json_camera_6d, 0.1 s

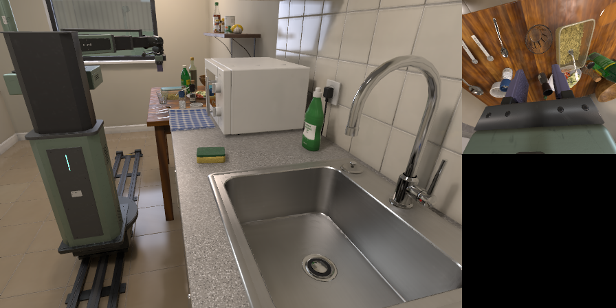R -506 -609 1914, -5 81 59, -23 -58 78, 44. Base. Camera 1314, 0 -91 -42
{"arm": {"position": [-0.506, -0.609, 1.914], "rotation": [-0.973, 0.097, -0.209, -0.226, -0.583, 0.781], "gripper": 0.044}, "base": [0.000, 0.000, 0.000]}

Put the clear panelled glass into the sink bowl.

{"arm": {"position": [-0.506, -0.584, 1.926], "rotation": [-0.973, 0.097, -0.209, -0.226, -0.581, 0.782], "gripper": 0.044}, "base": [0.000, 0.000, 0.000]}
